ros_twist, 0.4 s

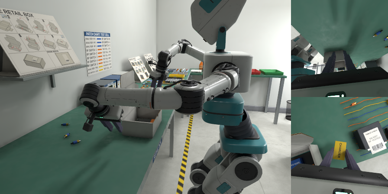R 444 -132 118, 27 -8 -96, -44 -90 -5, 45. L 481 385 106, 2 -68 -73, 100 3 0, 33. Base. Camera 134 1122 461, 27 -93 -26, -96 -28 -1

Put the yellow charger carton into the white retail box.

right_twist: {linear: {x: 0.010, y: 0.233, z: -0.001}, angular: {x: -0.08, y: -0.14, z: 0.56}}
right_gripper: {position: 0.036}
left_twist: {linear: {x: 0.000, y: 0.000, z: 0.000}, angular: {x: 0.00, y: 0.00, z: 0.00}}
left_gripper: {position: 0.033}
cmd_vel: {linear: {x: 0.000, y: 0.000}, angular: {z: 0.000}}
